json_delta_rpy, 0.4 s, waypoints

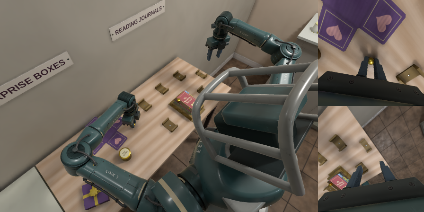R 478 -430 178, 0 -2 -100, -24 -97 2, 51. L 479 122 18, 0 0 -100, 65 -76 0, 17. Base. Camera 33 274 822, 46 -34 -82, -60 -80 -1

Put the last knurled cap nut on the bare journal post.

{"right": {"position": {"x": -0.3, "y": -0.2, "z": -0.2}}, "left": {"position": {"x": -4.3, "y": -7.1, "z": 84.0}, "rotation": {"roll": -0.1, "pitch": -0.2, "yaw": 8.6}, "grip": 0.08}}
